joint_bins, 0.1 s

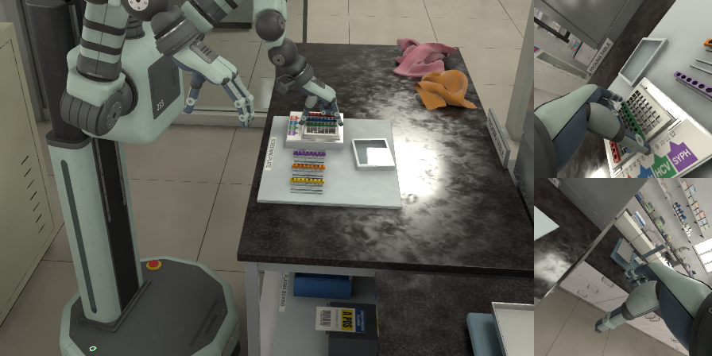R joints 163 -5 -70 85 -77 -37 12, 426 -395 347, 0 0 -100, 100 0 0, 81, tips 13 -10 103, 18 89 104, 3 90 105, -11 90 102. L joints 137 28 48 131 64 15 17, 460 175 53, 1 1 -100, -97 -23 -2, 59, tips 12 11 103, 13 -86 105, 5 -36 62, -8 -34 55. Torso joints 592. Base. Camera 781 -1226 797, -27 80 -54, 95 31 -1

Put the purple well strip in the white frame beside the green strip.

128 128 128 129 128 128 127 255 128 128 128 128 128 128 128 128 128 128 128 128 129 129 133 127 132 124 127 191 128 128 128 128 128 128 128 128 128 128 128 128 129 128 128 128
